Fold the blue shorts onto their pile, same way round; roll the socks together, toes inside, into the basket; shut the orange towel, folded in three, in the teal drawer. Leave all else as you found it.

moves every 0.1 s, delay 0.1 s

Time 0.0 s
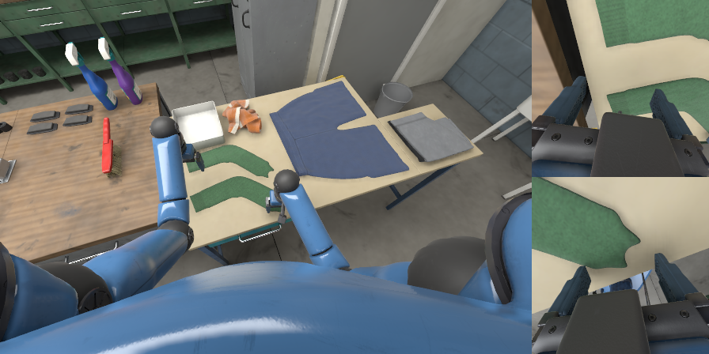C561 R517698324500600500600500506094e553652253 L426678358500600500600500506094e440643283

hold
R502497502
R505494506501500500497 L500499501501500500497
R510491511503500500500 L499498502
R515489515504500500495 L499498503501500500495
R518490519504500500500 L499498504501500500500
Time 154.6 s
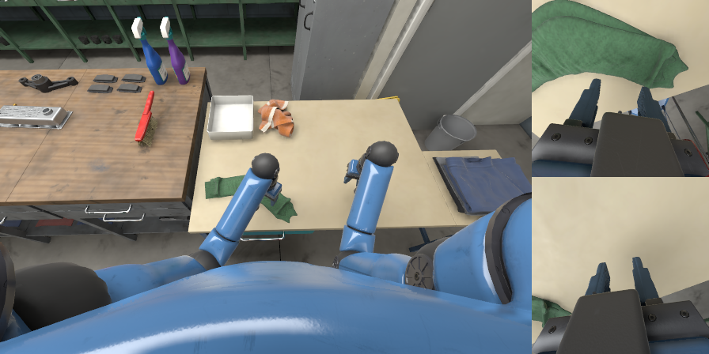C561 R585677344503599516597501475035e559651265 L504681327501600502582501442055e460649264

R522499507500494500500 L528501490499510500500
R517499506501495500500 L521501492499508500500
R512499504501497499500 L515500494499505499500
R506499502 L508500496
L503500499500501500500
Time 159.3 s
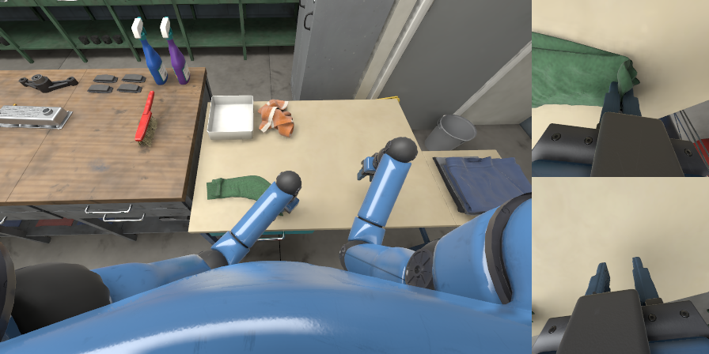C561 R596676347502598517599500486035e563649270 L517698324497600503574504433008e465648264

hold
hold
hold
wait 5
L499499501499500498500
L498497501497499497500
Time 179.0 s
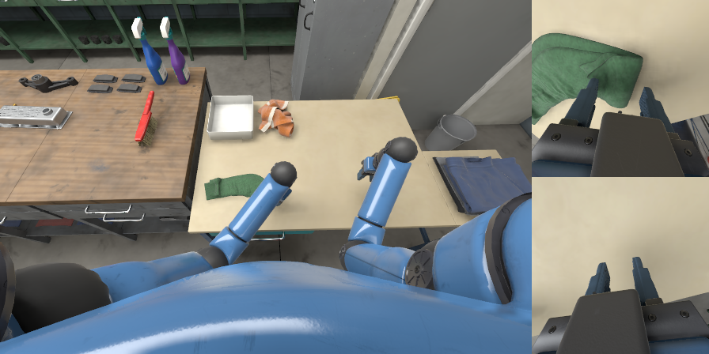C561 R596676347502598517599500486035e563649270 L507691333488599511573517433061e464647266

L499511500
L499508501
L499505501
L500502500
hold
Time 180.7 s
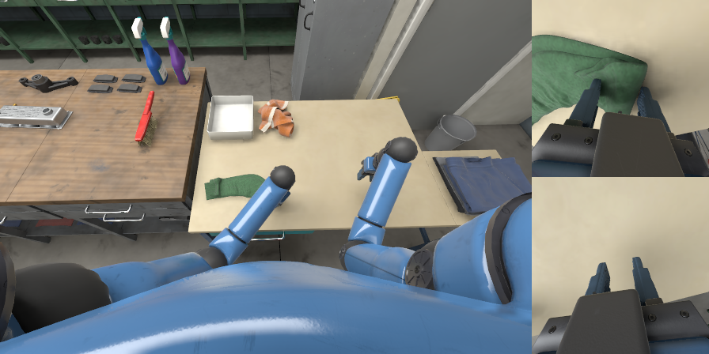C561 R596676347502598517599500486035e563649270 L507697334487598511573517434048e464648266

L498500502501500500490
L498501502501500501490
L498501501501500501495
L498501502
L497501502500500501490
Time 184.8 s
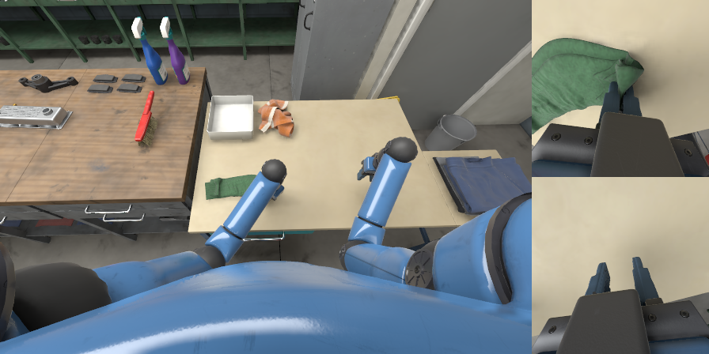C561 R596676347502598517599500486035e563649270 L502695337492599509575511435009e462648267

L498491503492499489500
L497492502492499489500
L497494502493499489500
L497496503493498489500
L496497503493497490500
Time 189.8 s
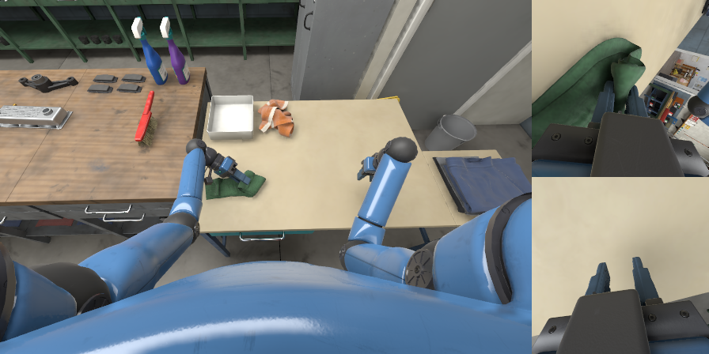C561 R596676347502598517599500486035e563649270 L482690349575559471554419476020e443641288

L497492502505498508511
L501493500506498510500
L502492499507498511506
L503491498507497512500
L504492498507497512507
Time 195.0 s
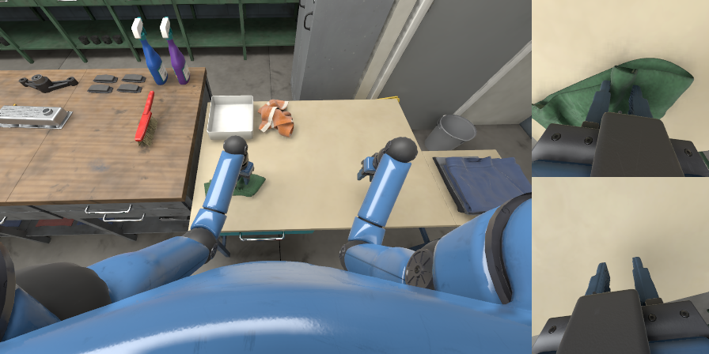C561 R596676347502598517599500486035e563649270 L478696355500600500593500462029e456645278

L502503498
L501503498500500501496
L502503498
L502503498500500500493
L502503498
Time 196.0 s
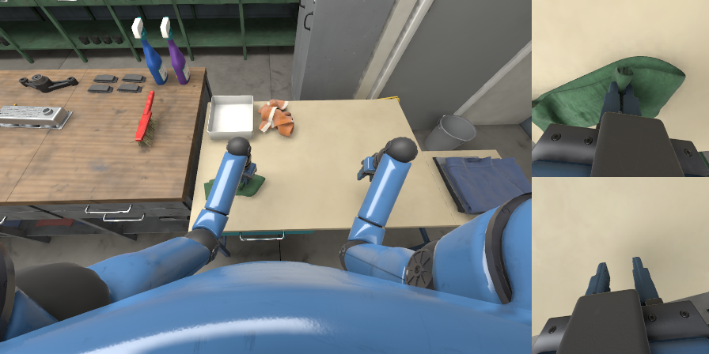C561 R596676347502598517599500486035e563649270 L480696354500600501593500462008e457645278

L502504498
hold
hold
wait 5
L501500498500500499500
L502496497
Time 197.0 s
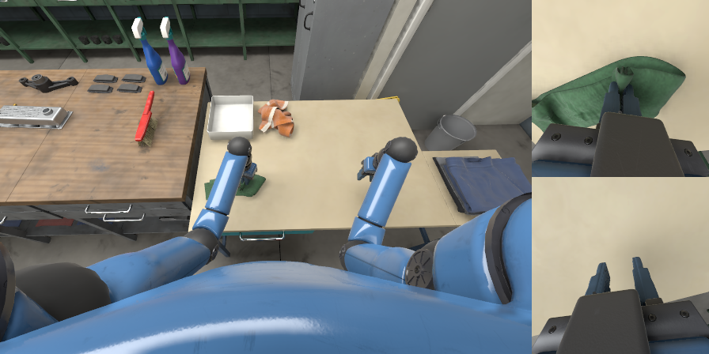C561 R596676347502598517599500486035e563649270 L480696354500600500593500462008e457645278

L504491497501500498500
L507486497502501497500
L510485495502501496500
L512486493501501495500
L516488492500502495500
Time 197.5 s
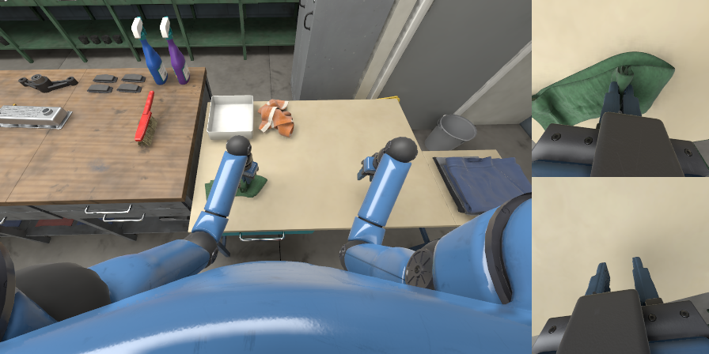C561 R596676347502598517599500486035e563649270 L483691352505600503592497462008e456646275

L520490491499503495500
L521493490499504495500
L521495489499504494500
L522499488497503492500
L523502487495504491500
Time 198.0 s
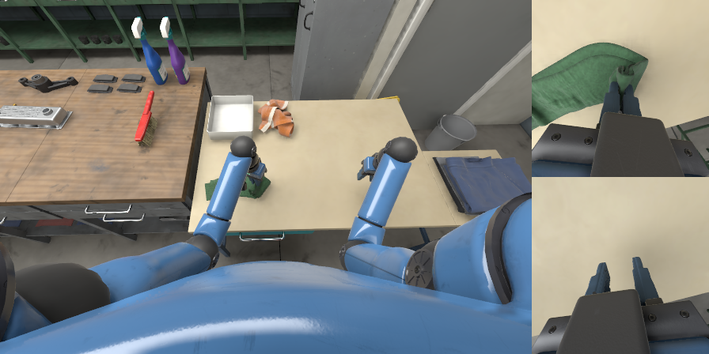C561 R596676347502598517599500486035e563649270 L494686347515599501589487457008e457646273

L522505486494504490500
L519508487494504489500
L512508491493503489500
L506506496493502489500
L503505499493501488500
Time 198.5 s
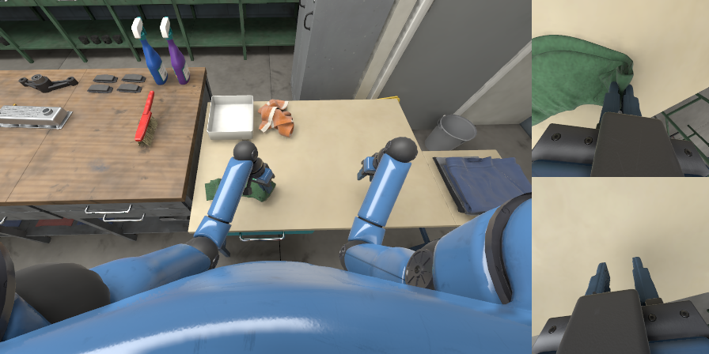C561 R596676347502598517599500486035e563649270 L504689340533594489582466454008e457647273

L502504499493500488500
L500504499493499489500
L499504500493499489500
L498503501493500488500
L496503502493500489500
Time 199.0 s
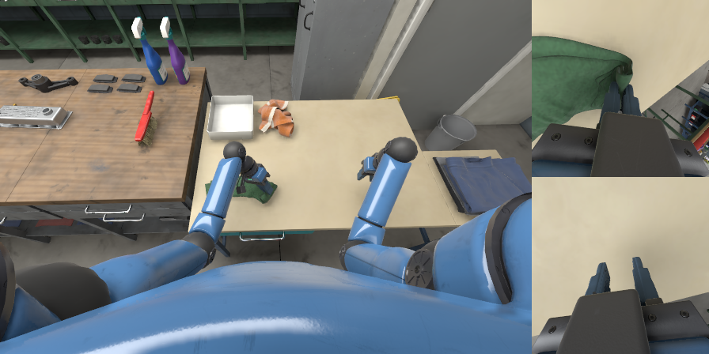C561 R596676347502598517599500486035e563649270 L505692340552582477572443460008e455646276

L494502503494499490500
L494502503495499491500
L494501503496500493500
L495500503497500496500
hold
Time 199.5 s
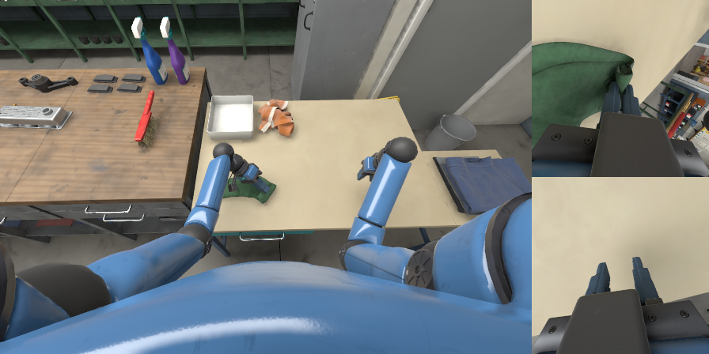C561 R596676347502598517599500486035e563649270 L502693341566568469560427468008e452644281

hold
hold
hold
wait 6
L500500500500500499500
hold
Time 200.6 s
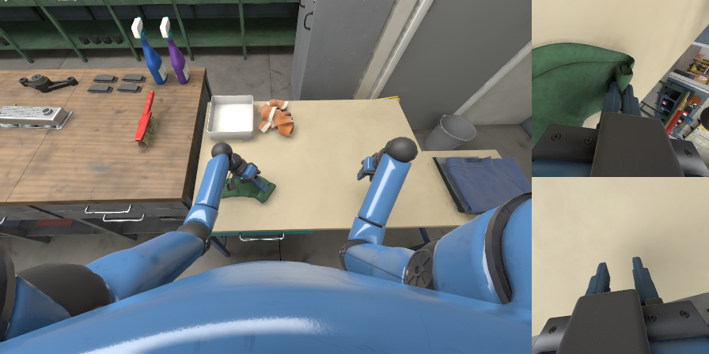C561 R596676347502598517599500486035e563649270 L502693342567567468559426469008e452644282

hold
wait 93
L501499499500500500506
L501498499
L501498499500500500512
L501498499
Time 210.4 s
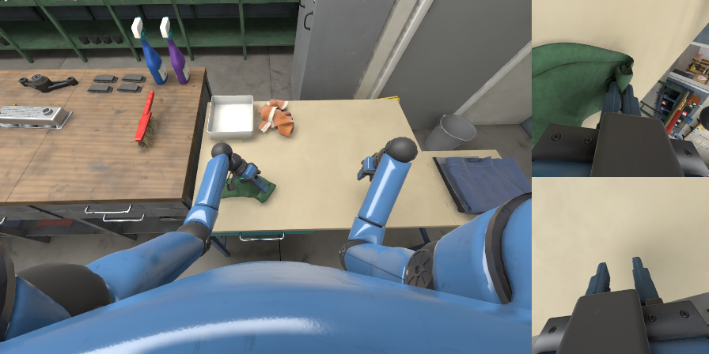C561 R596676347502598517599500486035e563649270 L502693341567567468559426469011e452644282

hold
L498497501
L496495502
L493493503
L491491504
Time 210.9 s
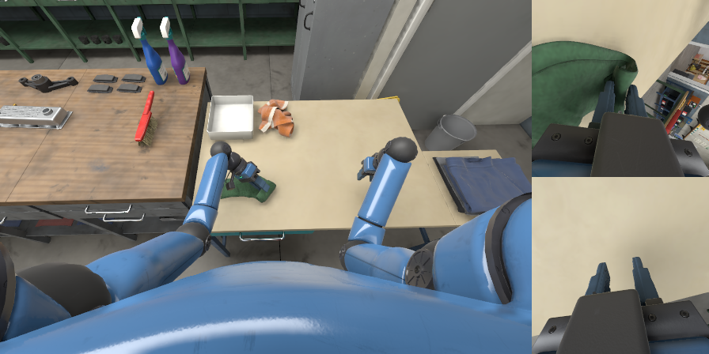C561 R596676347502598517599500486035e563649270 L501691342567567468559425469020e451644282

L491489505
L491489504500500501505
L494491503503500504500
L497493501506499507512
L497494500508498509500
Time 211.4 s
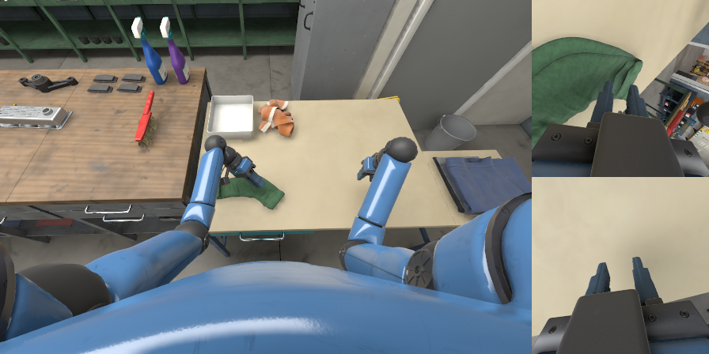C561 R596676347502598517599500486035e563649270 L497686344565570470562429466029e450643282

L497494500509498511507
L498494500509498511500
L498495500509498511506
L497498500509498511500
L497499500509499511504
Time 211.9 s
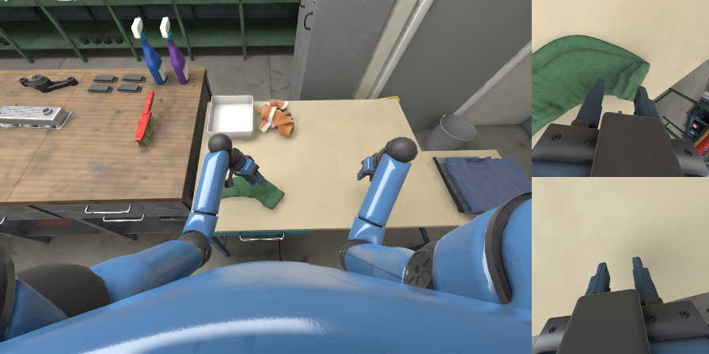C561 R596676347502598517599500486035e563649270 L495683344549586486576450459045e452646276

L498500499507499512500
L499501498506500513504
L501501498505500514500
L503501498504500514504
L505501498504501514500
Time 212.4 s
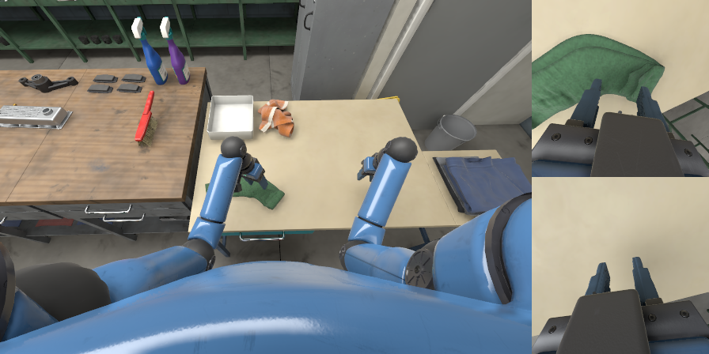C561 R596676347502598517599500486035e563649270 L495683344527596498586475455057e455647271

L506501498504501514504
L507501497504500514500
L508501497504500513503
L509501497504501512500
L508501498503500511500
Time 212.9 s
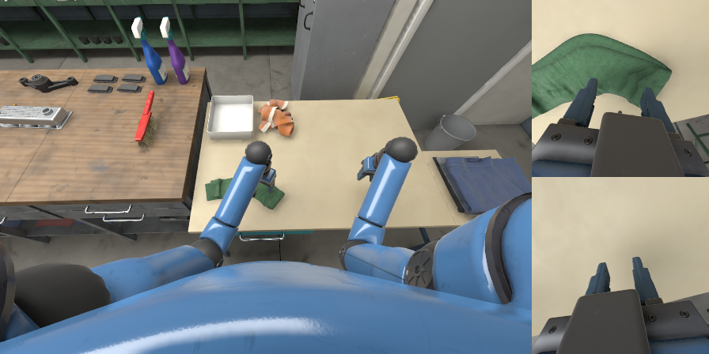C561 R596676347502598517599500486035e563649270 L499684342501600506588502453064e460647271

L506501498502500508500
L504501498502500505500
L502500499
L500500500500500501500
hold
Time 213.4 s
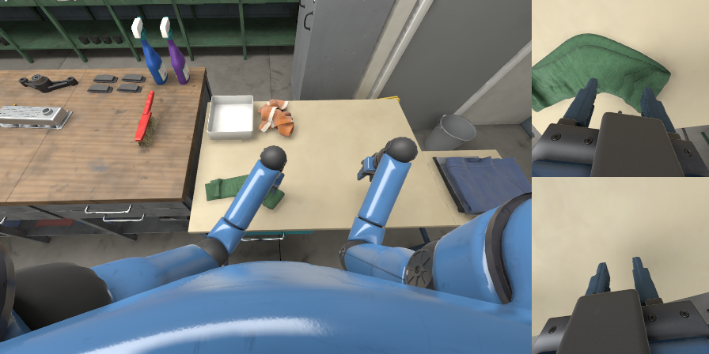C561 R596676347502598517599500486035e563649270 L501684342490599510587514453064e464646271

hold
L503499497500501500500
L506500494500502500496
L509501490500504500500
L512502487500505501491
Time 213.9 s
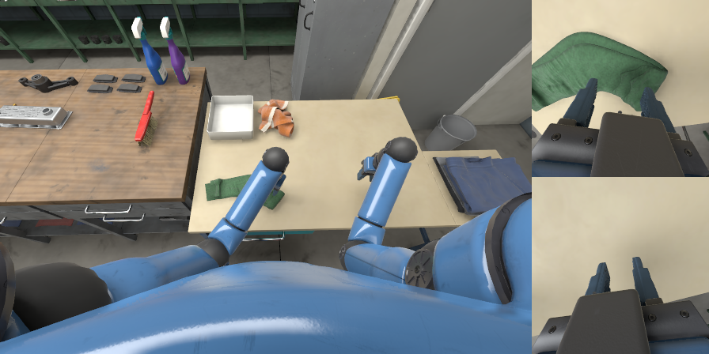C561 R596676347502598517599500486035e563649270 L503685340489599510586514451064e465646271

L513505486499505501500
L513507486499506501495
L511509489499507501500
L508510491499506501497
L505510494500505501500
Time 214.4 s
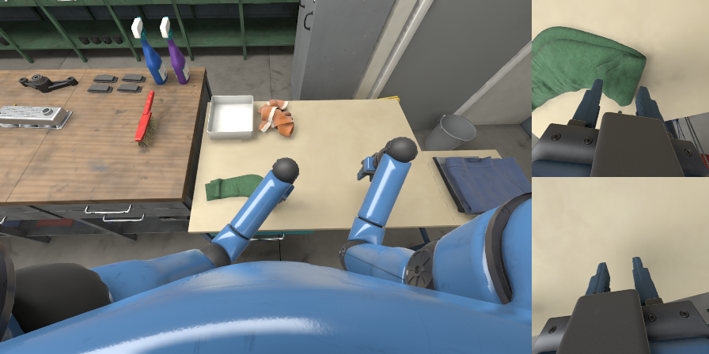C561 R596676347502598517599500486035e563649270 L509688333488599510580515441047e466647268

L503511497500504501500
L502513498
L501514499
L500512499
L500508500
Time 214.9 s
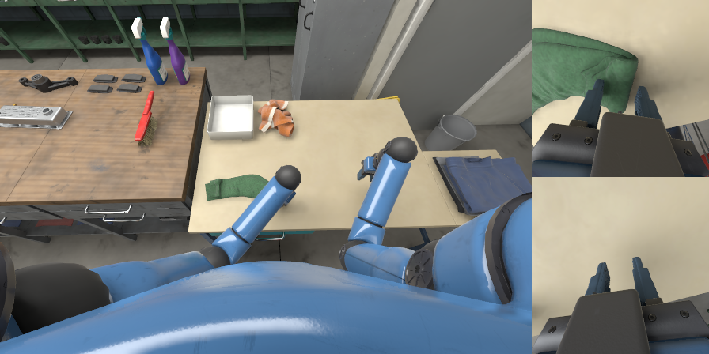C561 R596676347502598517599500486035e563649270 L511695331488599510577516438047e466647266

L500504500
hold
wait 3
L500501500
hold
L500501500
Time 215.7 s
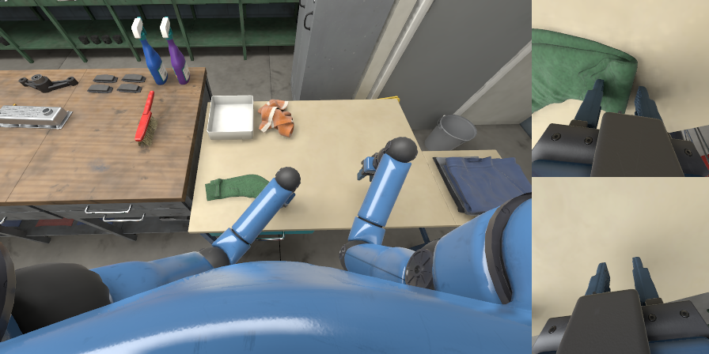C561 R596676347502598517599500486035e563649270 L511697331488599510577516438047e465647266

hold
L499501500500500500495
L498501501
L498501501501500500489
L498500502501500501500
L497500502500500501483
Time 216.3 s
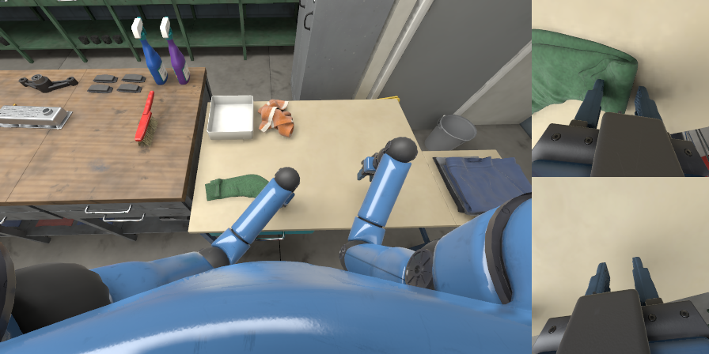C561 R596676347502598517599500486035e563649270 L510697332488599511577516438047e465647266

L498500502500500501500
L498501501501500501490
L498501501501500501490
L498502501501500501497
L497502501
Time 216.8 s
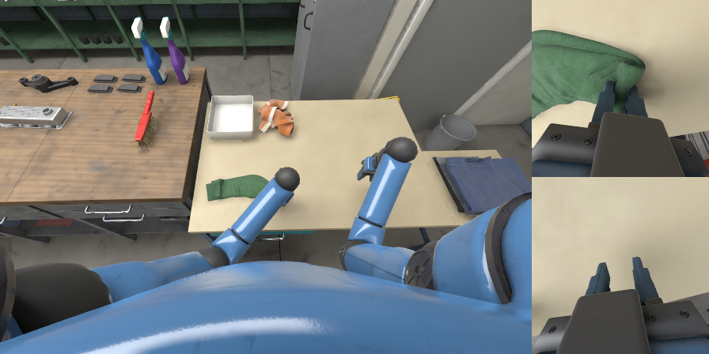C561 R596676347502598517599500486035e563649270 L509697333486598512576519438020e465647266

L497501501500500501492
L497502502
L498502502500499501497
L497502502501499501500
hold
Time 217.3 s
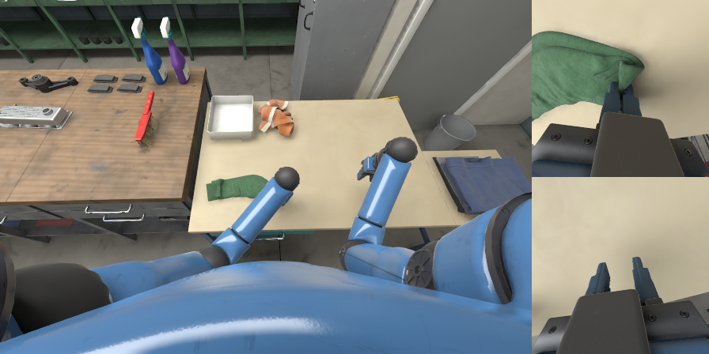C561 R596676347502598517599500486035e563649270 L508697334484598513576521439008e465647266

L497502501
L497502501500500501500
L498502501
L499502500500500500500
L499502500
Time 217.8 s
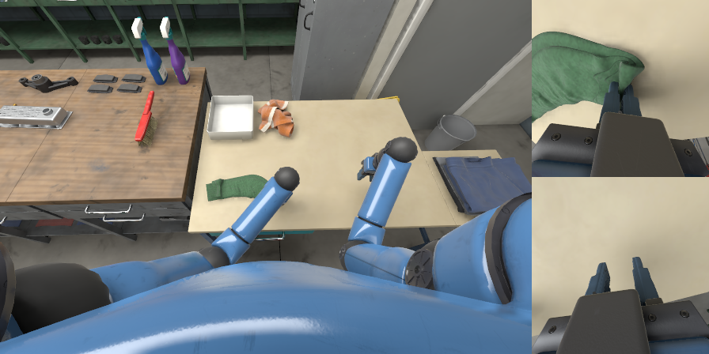C561 R596676347502598517599500486035e563649270 L507697335483598514576522439008e465647266

hold
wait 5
L499499500499500498500
L498498501498500497500
L498496501496499495500
L498493502495499492500
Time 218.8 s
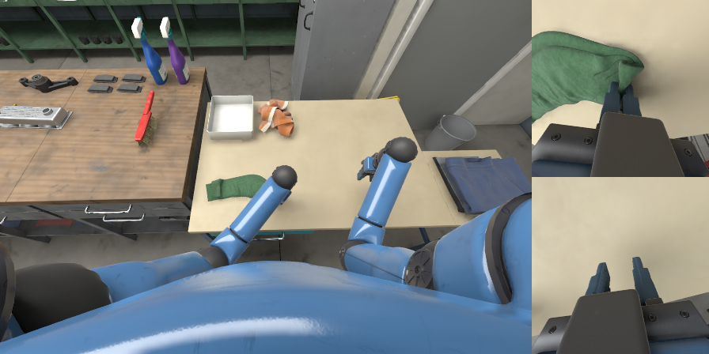C561 R596676347502598517599500486035e563649270 L507696335486598512577518439008e465647266

L497491502495499490500
L497491502494499490500
L497491502493499490500
L497492503493499489500
L496494503493498489500
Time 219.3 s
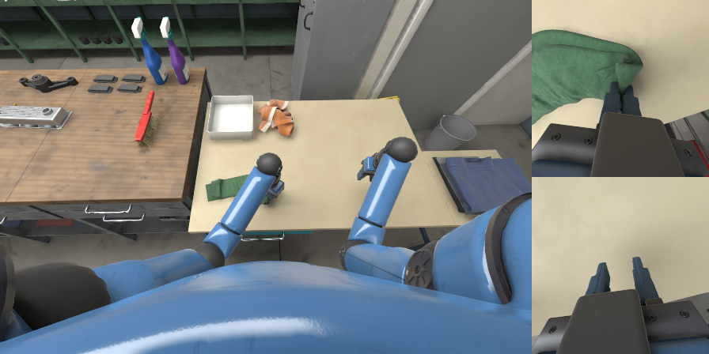C561 R596676347502598517599500486035e563649270 L505692336504600500580496440008e462647269

L495496503493498490500
L495497504494498490500
L495497504494497489500
L495497505494497489500
L494498505494497489500
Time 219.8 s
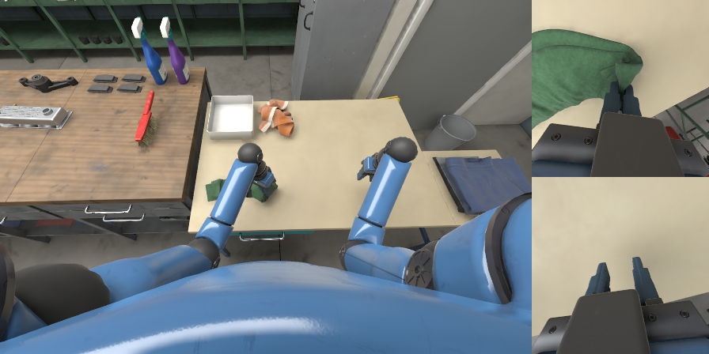C561 R596676347502598517599500486035e563649270 L503690338525596488579473445008e458647272

L494498505494497489500
L494497505494497489500
L494497505494497490500
L493498505494497490500
L494499504494498489500
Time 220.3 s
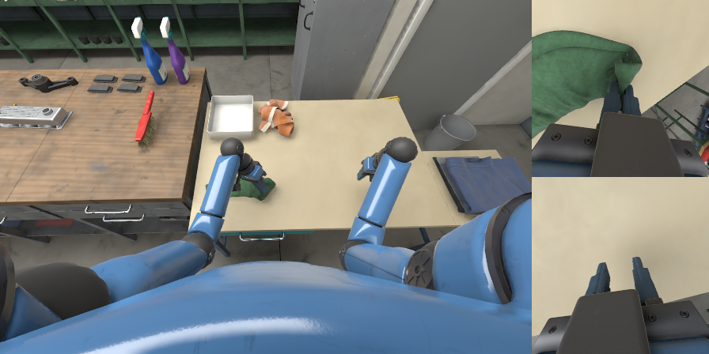C561 R596676347502598517599500486035e563649270 L499688341545587479574451454008e454646275

L494500504494498489500
L494501504494497490500
L494502504494497490500
L494504504493497490500
L494505504493497490500
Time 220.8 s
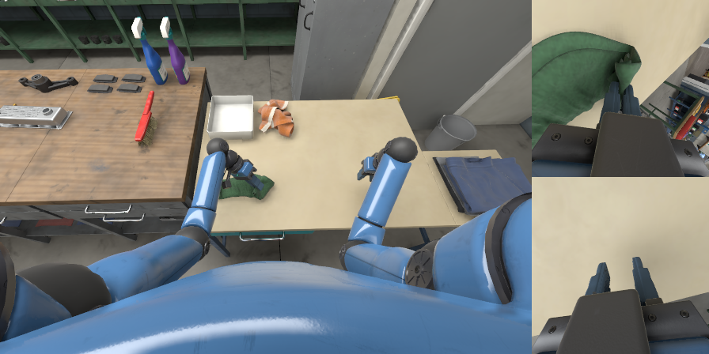C561 R596676347502598517599500486035e563649270 L496689343562573472564432464008e451645279

L495505503494498490500
L495504502495498492500
L496503502497498494500
L498502501498499496500
L499501500
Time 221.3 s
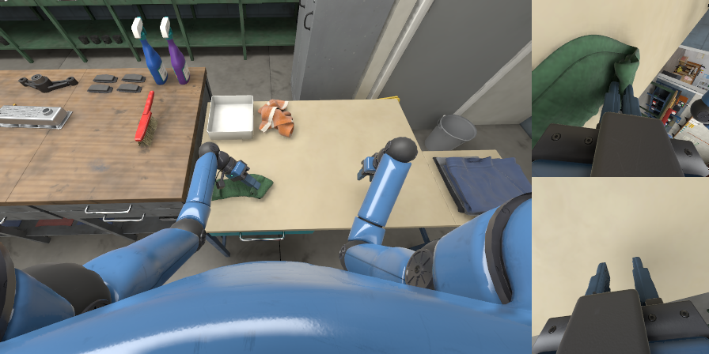C561 R596676347502598517599500486035e563649270 L494692345574560469554420474008e448643284

hold
L500500500500500500500
hold
L500500500500500500496
L501499500500500500497
L501498499500500500506
L501498499
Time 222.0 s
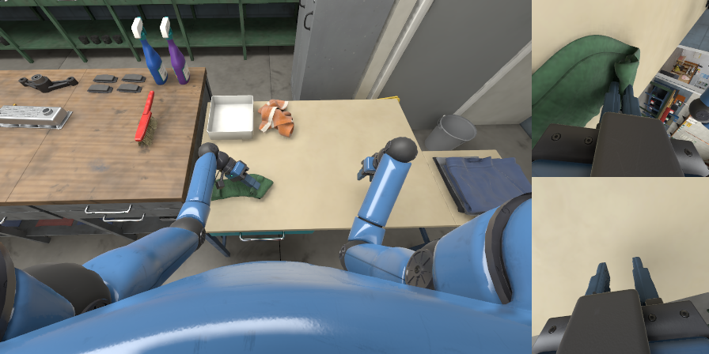C561 R596676347502598517599500486035e563649270 L494692345574559468553419475007e448642285

L501499499500500500514
L501499499
L500498500
L498497501
L495495502
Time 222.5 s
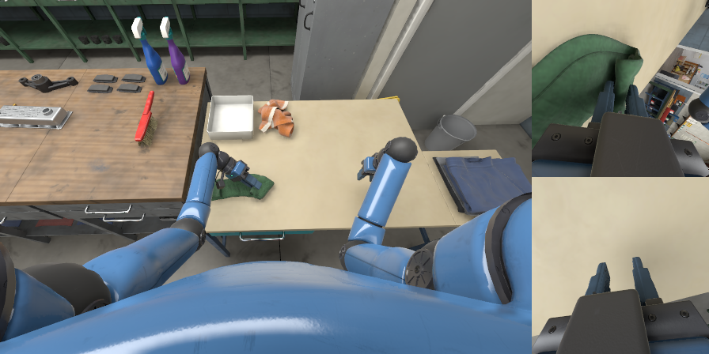C561 R596676347502598517599500486035e563649270 L494691344574559468553419474021e448643284

L491493503
L489491504
L490490504
L492490503501500501507
L496492503504499506500
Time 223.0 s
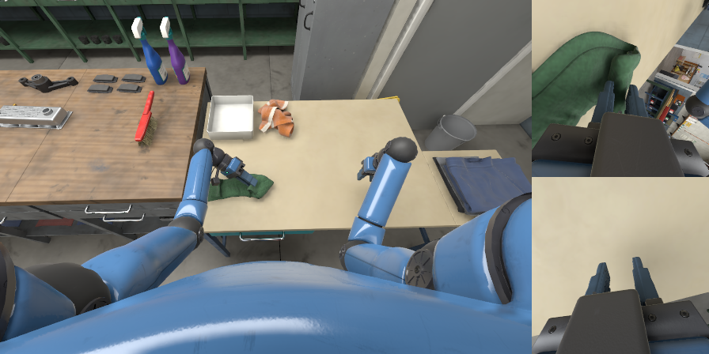C561 R596676347502598517599500486035e563649270 L490687346574559468553419474021e446642286

L498494502507498511514
L499495501508498512500
L499496500509498512506
L499496500509498513500
L499497501508498513507
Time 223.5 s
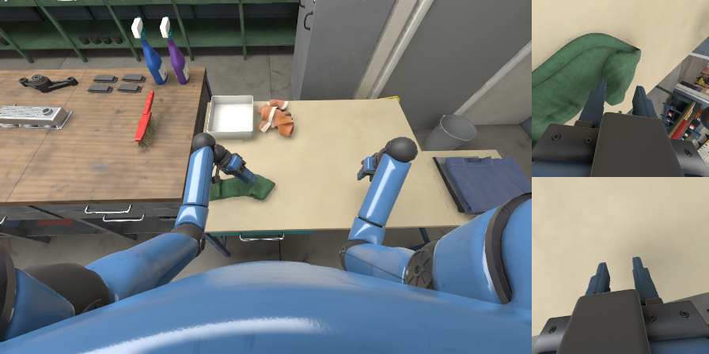C561 R596676347502598517599500486035e563649270 L488684347563575479568434467040e448645280

L499498501508498512500
L499498501509499513505
L500499500508499513500
L501501499506499514505
L502501498504500515500
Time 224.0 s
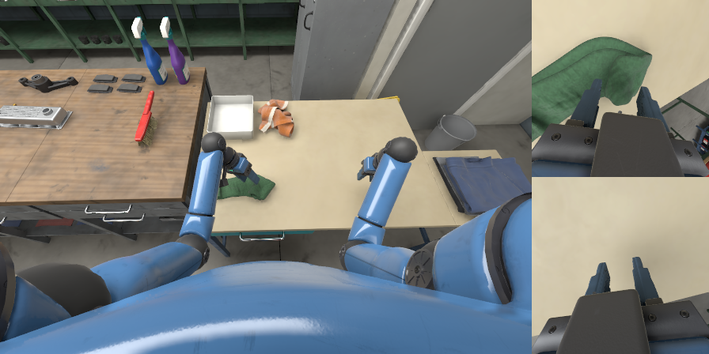C561 R596676347502598517599500486035e563649270 L487683348542590495582459461052e451647274

L503501498504501515504
L505501498504501514500
L507502496504500514504
L508501496504500515500
L509501495504501515503
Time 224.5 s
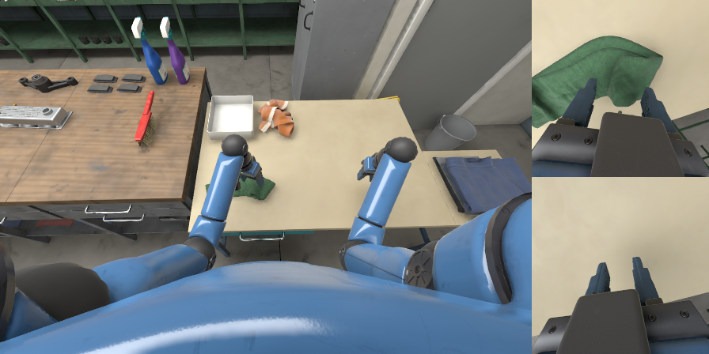C561 R596676347502598517599500486035e563649270 L490683347516599503590487458065e456647272

L509501496503500513500
L508501496502500511500
L507501497502500509500
L505501498502500506500
L502500499501500503500
